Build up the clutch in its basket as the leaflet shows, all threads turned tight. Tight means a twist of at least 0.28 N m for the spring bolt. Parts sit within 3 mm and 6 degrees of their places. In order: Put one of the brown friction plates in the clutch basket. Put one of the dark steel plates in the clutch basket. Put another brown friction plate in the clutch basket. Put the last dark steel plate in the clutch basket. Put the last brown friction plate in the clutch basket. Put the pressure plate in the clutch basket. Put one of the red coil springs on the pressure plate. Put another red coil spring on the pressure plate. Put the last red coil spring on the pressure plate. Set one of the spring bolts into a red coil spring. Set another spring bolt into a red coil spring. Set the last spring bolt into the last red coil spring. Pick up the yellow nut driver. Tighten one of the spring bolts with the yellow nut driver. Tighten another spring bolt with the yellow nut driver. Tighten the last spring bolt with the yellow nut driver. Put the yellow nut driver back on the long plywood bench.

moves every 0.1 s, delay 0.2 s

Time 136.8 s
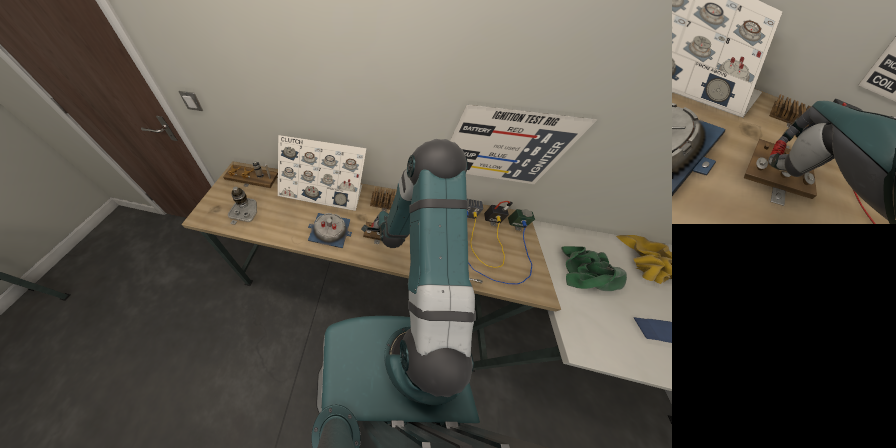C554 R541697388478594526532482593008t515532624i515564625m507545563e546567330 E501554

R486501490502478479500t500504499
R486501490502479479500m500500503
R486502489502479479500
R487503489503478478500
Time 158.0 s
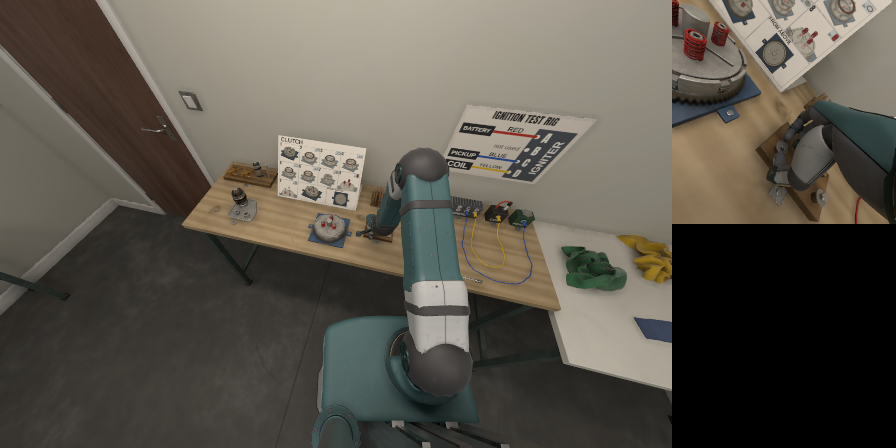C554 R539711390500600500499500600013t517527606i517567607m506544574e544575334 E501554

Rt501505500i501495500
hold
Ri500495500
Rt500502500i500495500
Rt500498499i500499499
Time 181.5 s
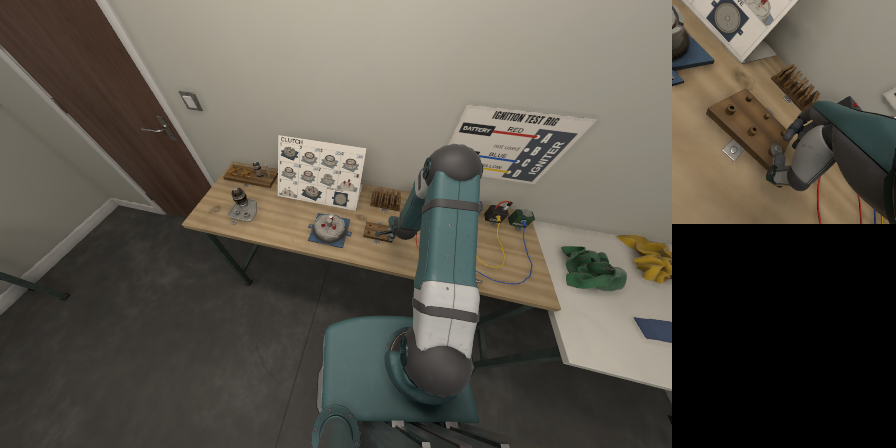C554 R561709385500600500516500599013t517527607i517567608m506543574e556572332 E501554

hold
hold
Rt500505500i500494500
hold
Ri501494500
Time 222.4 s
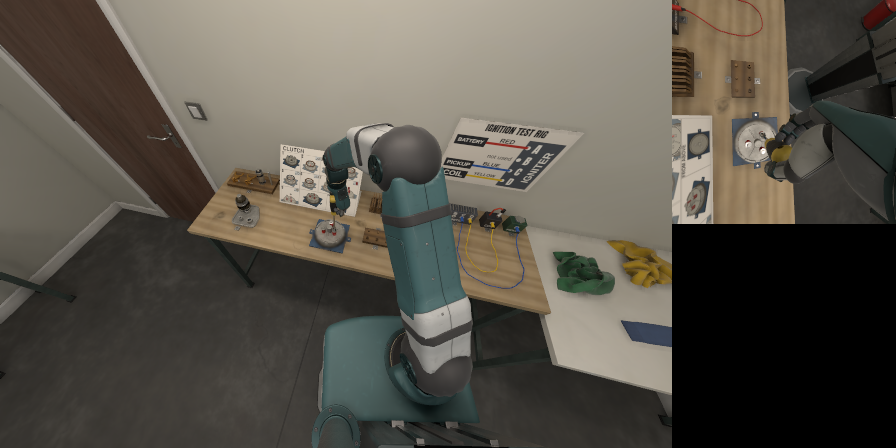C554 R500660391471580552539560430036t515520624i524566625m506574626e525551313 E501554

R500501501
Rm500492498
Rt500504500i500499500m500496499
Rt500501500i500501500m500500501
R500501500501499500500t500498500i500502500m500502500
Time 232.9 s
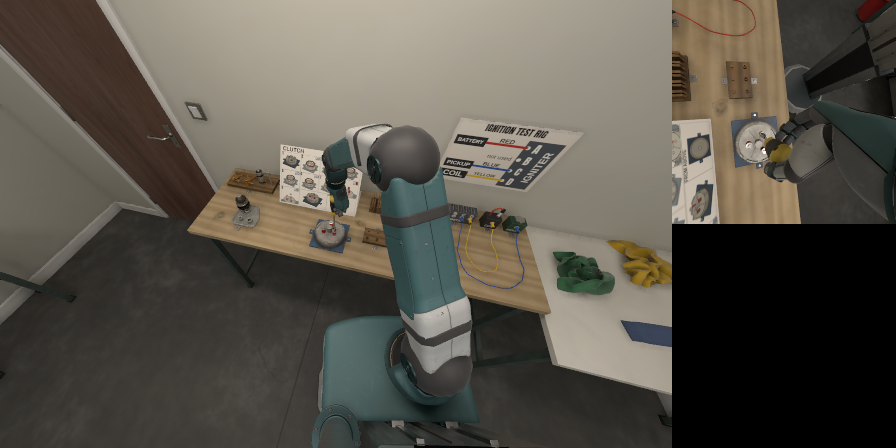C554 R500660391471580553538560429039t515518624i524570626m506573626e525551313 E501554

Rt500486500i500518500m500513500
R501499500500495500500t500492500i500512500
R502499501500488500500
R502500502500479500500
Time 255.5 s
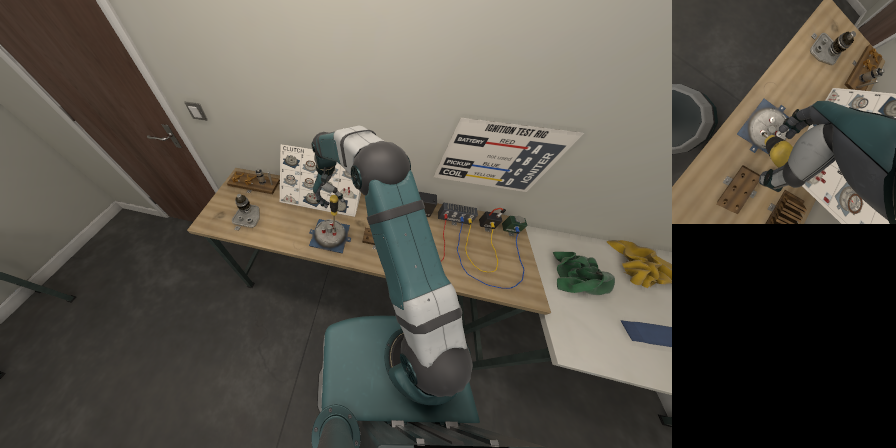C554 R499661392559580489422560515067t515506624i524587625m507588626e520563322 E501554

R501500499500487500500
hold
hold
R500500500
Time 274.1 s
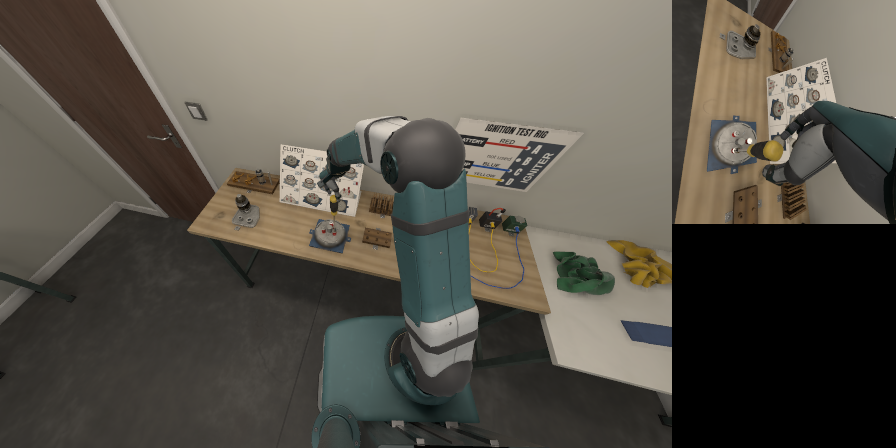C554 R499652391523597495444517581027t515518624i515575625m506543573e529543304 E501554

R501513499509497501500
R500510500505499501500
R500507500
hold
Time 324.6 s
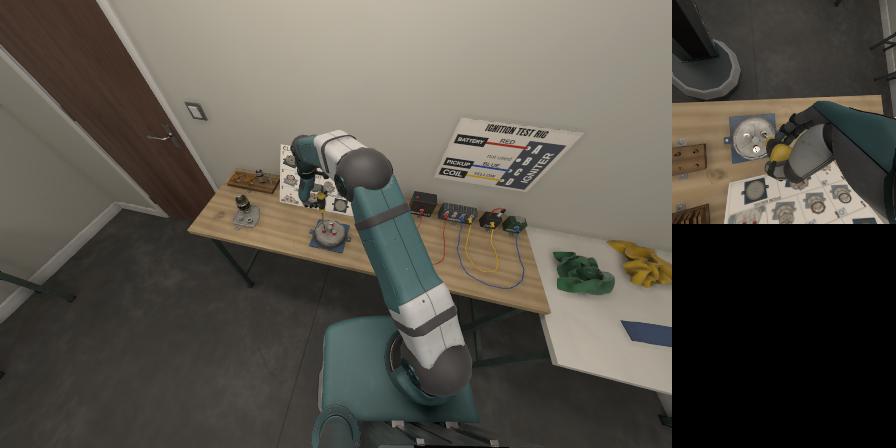C554 R486660395557580518424560475035t516521624i524568625m506574625e513567322 E501554

R503502507500555500500
R504502506500555500500
R505501505500556500500
R506501504500556500500
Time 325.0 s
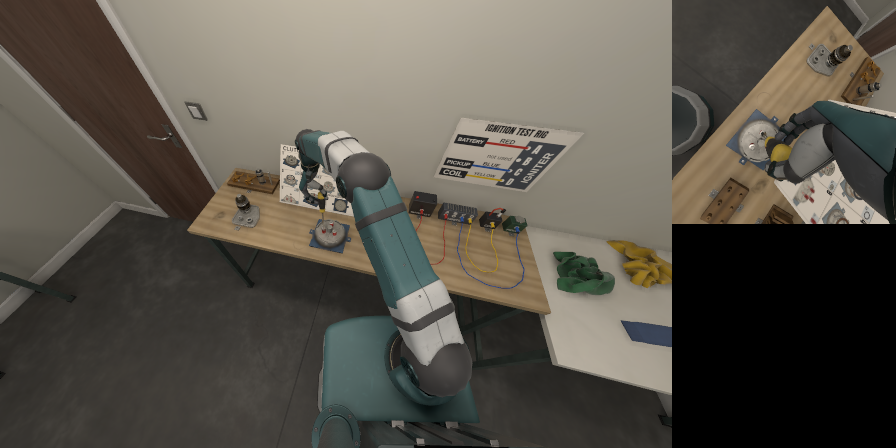C554 R486660396553580471430560539035t516521624i524568625m506574625e515572326 E501554

R507501503499556500500
R508501502499555500500
R507501501499555500500
R507501499499555500500
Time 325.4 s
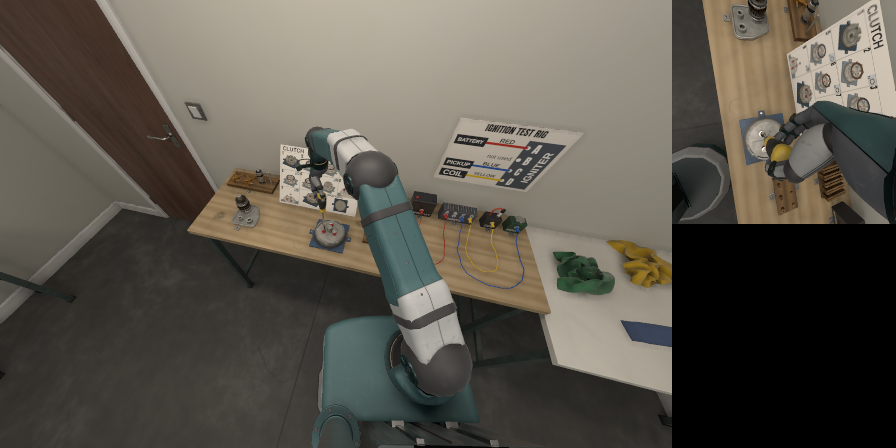C554 R487660396514580442482560578035t516521624i524568625m506574625e518570327 E501554

R507501497499554500500
R506501496499554500500
R505501496499553500500
R504501495499552500500
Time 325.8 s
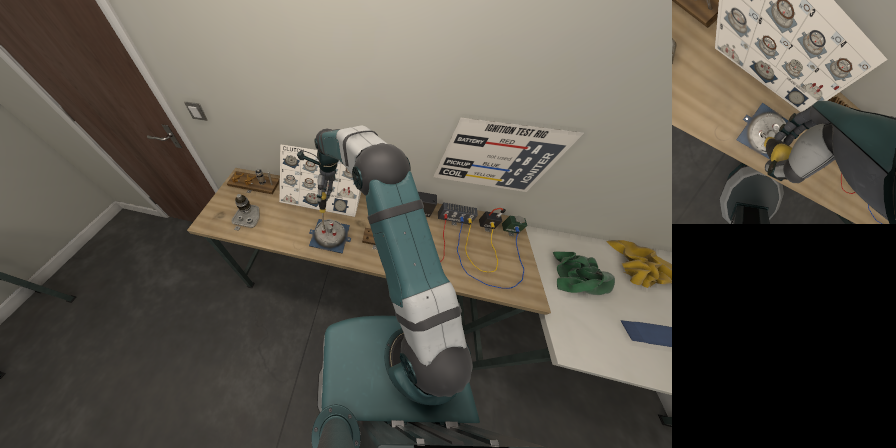C554 R488660396467580450544560567034t516522624i524568625m506574625e522564324 E501554

R503502494499552500500
R501501494500551500500
R500501494500550500500
R499501495499550500500
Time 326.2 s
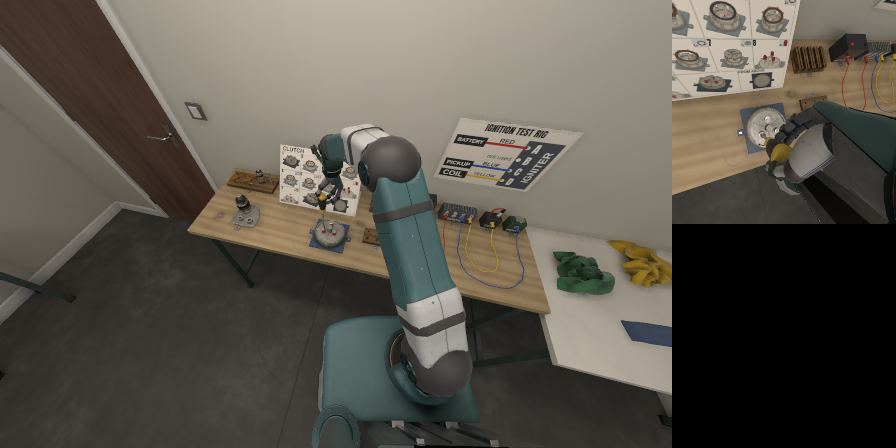C554 R488660395441580487578560517034t516522624i524568625m506574625e523558320 E501554

R498501495499550500500
R497501495500548500500
R496501496500544500500
R496501498500538500500
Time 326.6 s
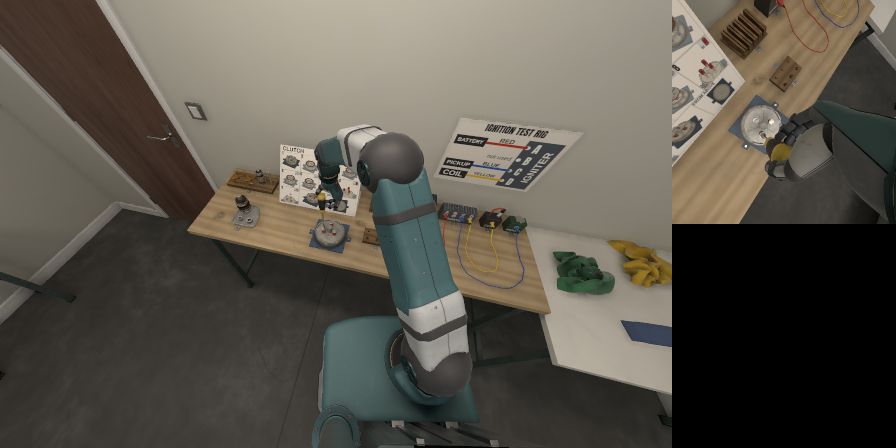C554 R488661394448580530569560460034t516522624i524568625m506574625e521555317 E501554

R497501499500529500500
R498501499501521500500
R498501500501511500500
R499501501
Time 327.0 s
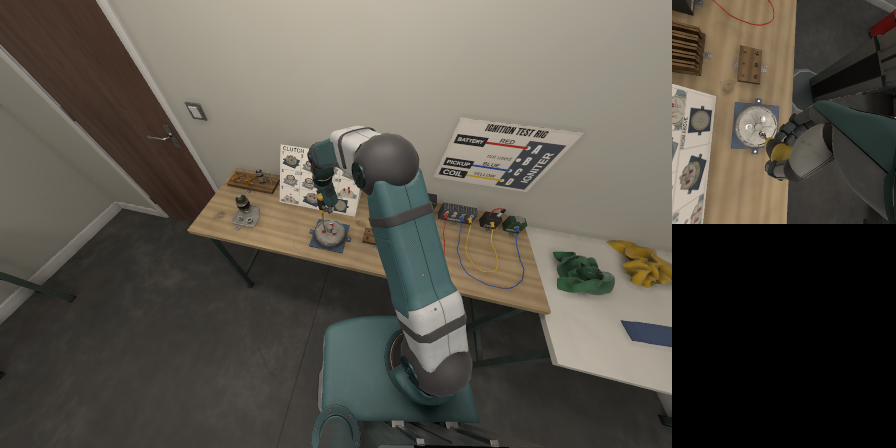C554 R488661394467580549545560433034t516522624i524568625m506574625e520555316 E501554

Rt500511498m500491498
R500501502501500500500
hold
hold
R500500500500500500500
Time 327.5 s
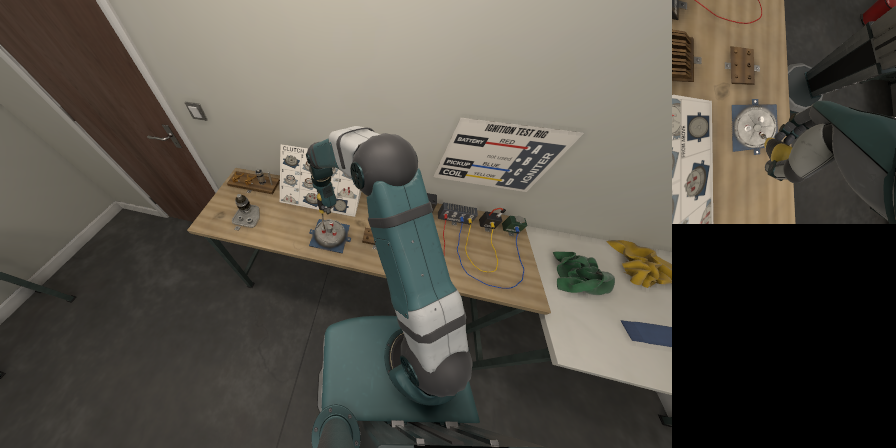C554 R488661394469580551542559432034t516522624i524567625m506573625e519556316 E501554

hold
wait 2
R500500500500500500500
hold
hold
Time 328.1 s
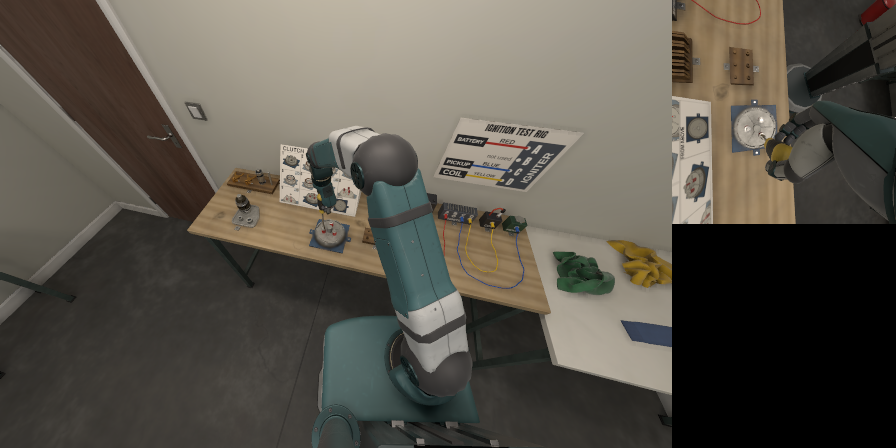C554 R488660394469581550542559431033t515522623i524567625m506573625e519556316 E501554

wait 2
R499501502501499501500t500505500i500497500m500496499
R499502503502499501500t500499500i500501500m500501500
Rt500498500i500502500m500502500
Rt500497500i500504500m500504500
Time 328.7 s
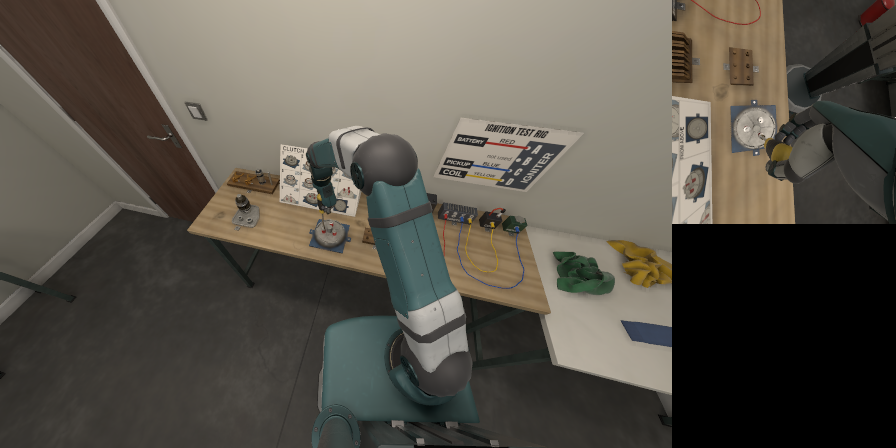C554 R488660394469581550543559432035t515521624i524568625m506573625e519556316 E501554

Rt500489500i500517500m500512500
R500500500500498500500t500484500i500519500m500514500
R501500500500491500500t500490501i500513500m500508500
R502499501500484500500
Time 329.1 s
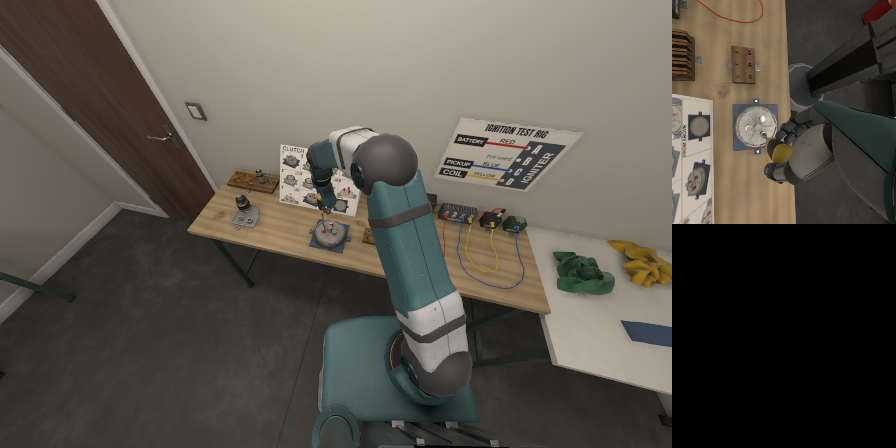C554 R488661394468580551543560432053t515513624i524579626m506582625e519556316 E501554

R502499502500475500500
R503499503500466500500t500501500
R503500504500459500500
R502500505500454500500
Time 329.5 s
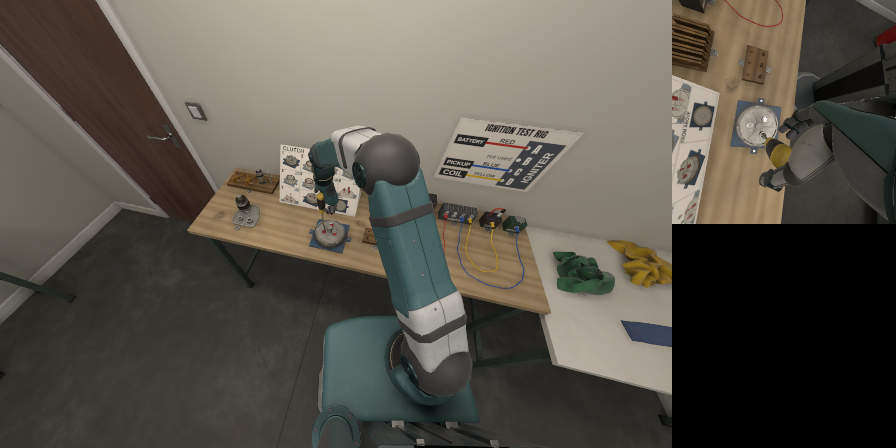C554 R488661394455580539561560448067t515506625i524587626m506587625e521556316 E501554

R501500506500451500500
R501500506500450500500
R499500505501450500500
R498500505501449501500
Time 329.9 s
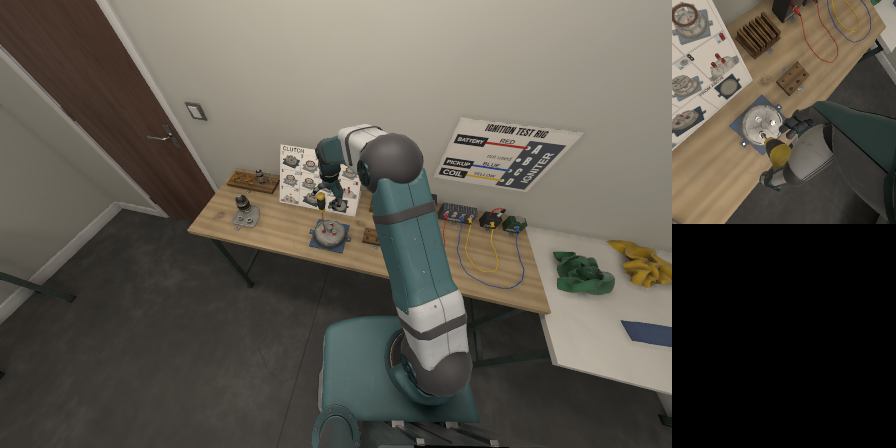C554 R488661395440580500580560498066t515507625i524587626m506587625e523558319 E501554

R498500505500448500500
R497500505500448500500
R495500503500447500500
R494500502500446500500
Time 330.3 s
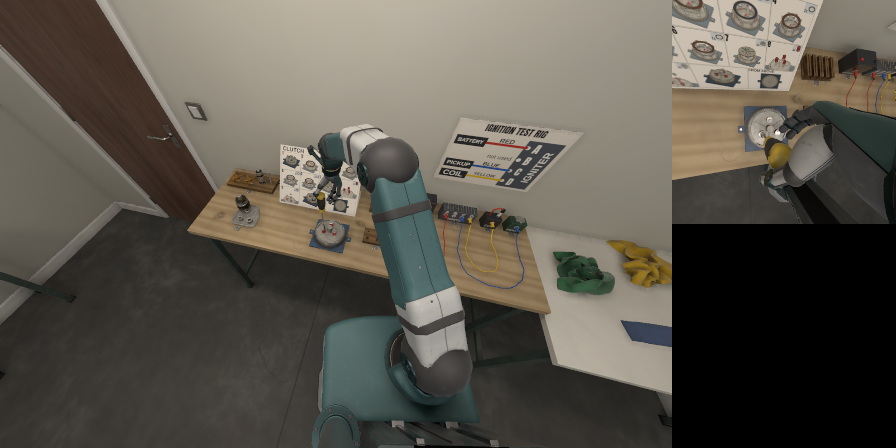C554 R488661396456580459559560554066t515507625i524587626m506587625e522564324 E501554

R494500501500446500500
R494500500500446500500
R494500499500445500500
R495500498500444500500
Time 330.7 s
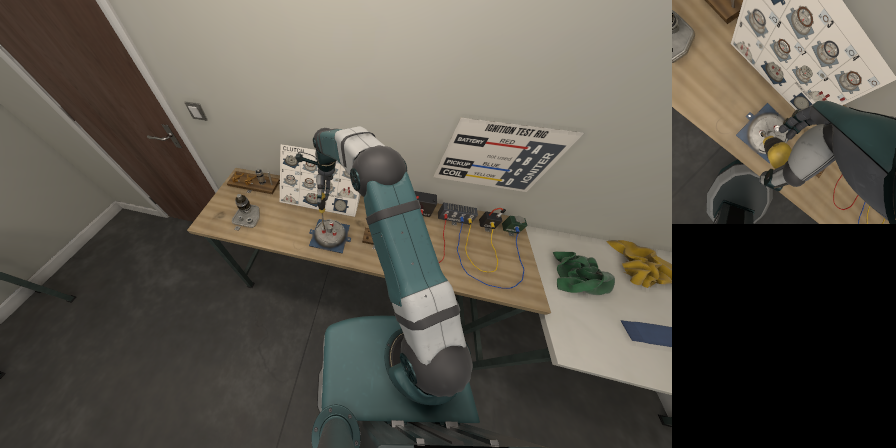C554 R487661396499580439502561580066t515507625i524587626m506587625e519570327 E501554

R495500497500444500500
R496500495500445500500
R497500494500445500500
R498499494500445500500
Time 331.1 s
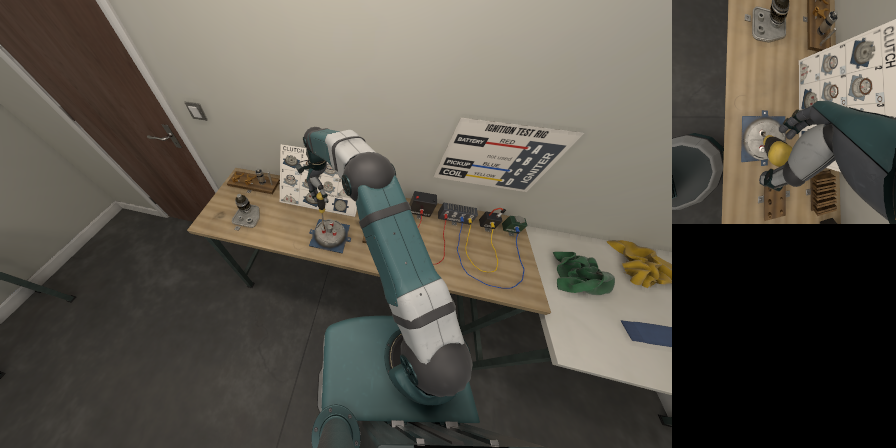C554 R486661396544580458442560555066t515507625i524587626m506587625e515572327 E501554

R499500494500444500500
R501500494500445500500
R502500494500446500500
R503499494500446500500
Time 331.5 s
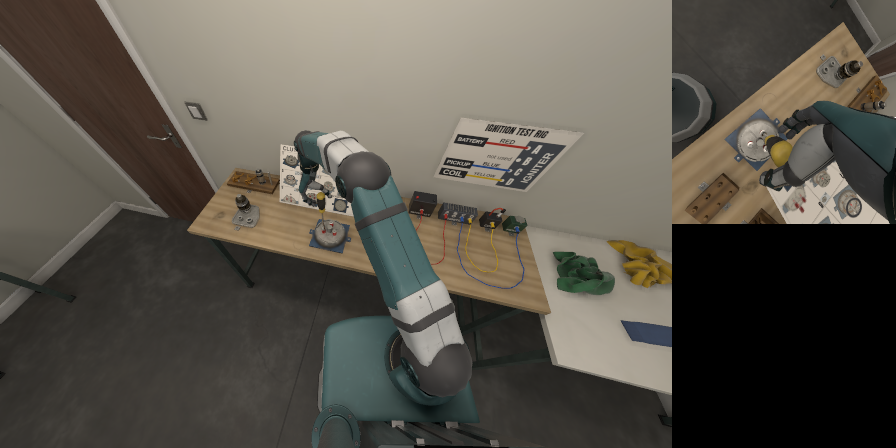C554 R486661395560580504420560494066t515507625i524587626m506587625e513568323 E501554

R503499495500447500500
R504500496500448500500
R505500497499448500500
R506500499499450500500
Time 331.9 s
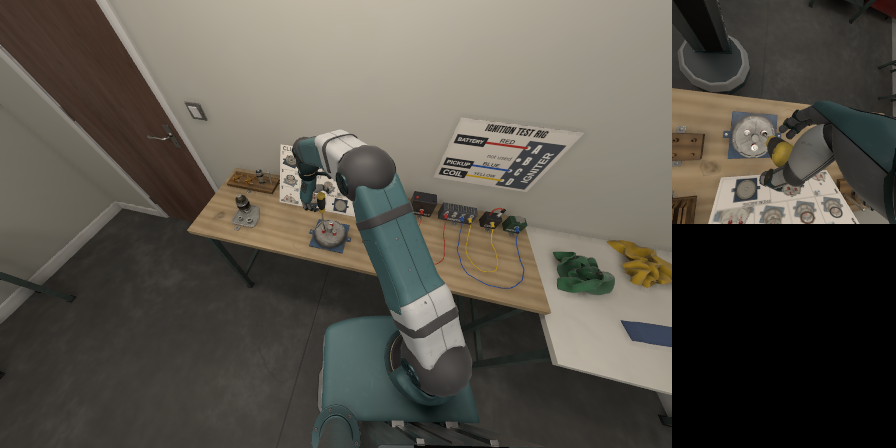C554 R486661394539580546449560439066t515507625i524587626m506587625e514561318 E501554

R506500499500455500500
R505500500500461500500
R503499500500470500500
R502500500500479500500
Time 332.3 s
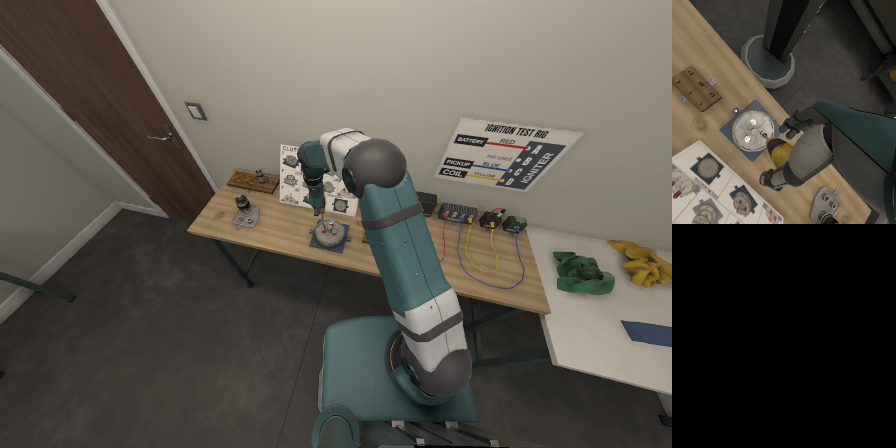C554 R487661394499580560501560420066t515507625i524587626m506587625e517557316 E501554

R501500500500489500500
R500500501500496500500
hold
hold
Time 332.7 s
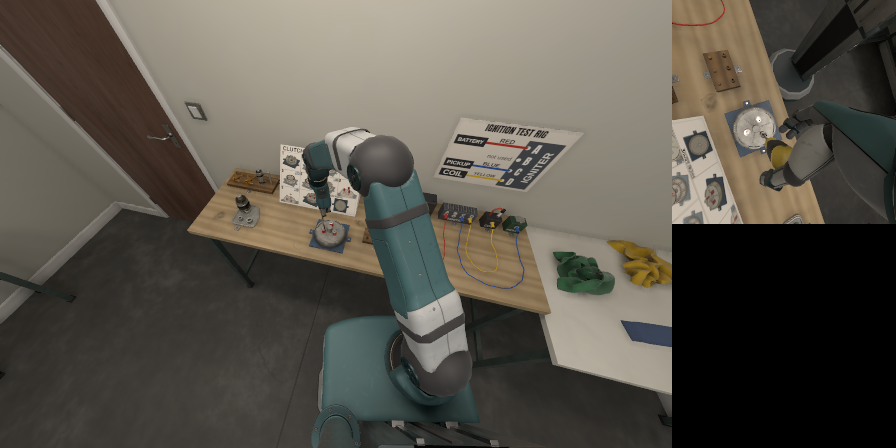C554 R487661394484580558522560423066t515507625i524587626m506587625e518556316 E501554

Rt500504500i500496500m500495500
R501499500500501500500
Rt500504500i500496500m500495500
R500500500t500504500i500495500m500495500
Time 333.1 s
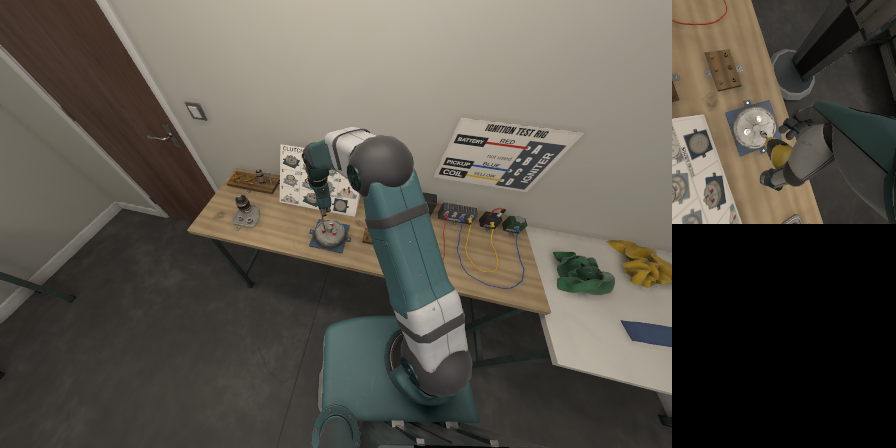C554 R487661394484580558522560423060t515509625i524585626m506584625e518556316 E501554

R500500500500501500500t500504500i500495500m500495500
Rt500504500i500495500m500495500
Rt500504500i500495500m500495500
Rt500504500i500495500m500495500
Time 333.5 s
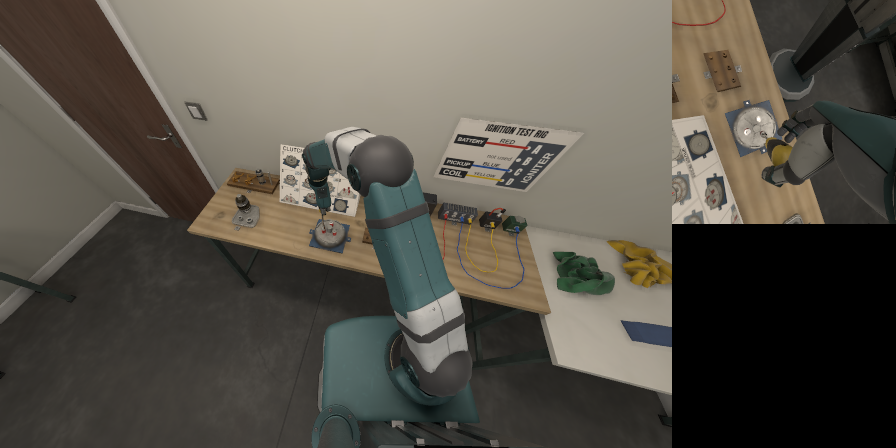C554 R487661394484580558521560423050t515514625i524579626m506578625e518556316 E501554

R500500500500501500500t500504500i500494500m500495500
Rt500499500i500494500m500499500
R500500500500501500500i500494500
R500500500500502500500i500494500
